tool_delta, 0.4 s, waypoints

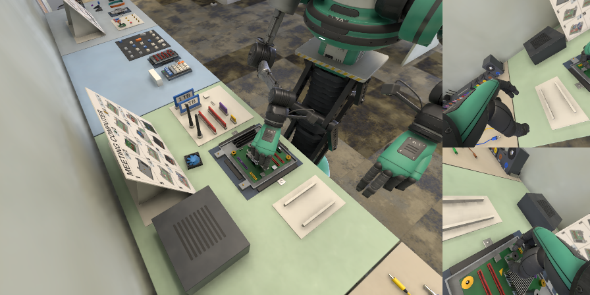R 124 648 435, 0 100 0, -46 0 -89, 12, tips 13 28 124, 18 64 125, 7 45 69, -10 42 62, -21 41 56. L 338 491 274, -1 100 0, 73 0 68, 68, tips 15 -5 125, 23 -88 126, 6 -89 126, -10 -40 66, -21 -39 59. Base. Camera 703, -4 79 61, 100 5 0

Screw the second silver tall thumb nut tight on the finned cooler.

R500500500500500500488t492512499i508488498m500500499r500500500l500500500 L500500500500500500499t500500500i500500500m500500500r500500500l500500499 B500500500
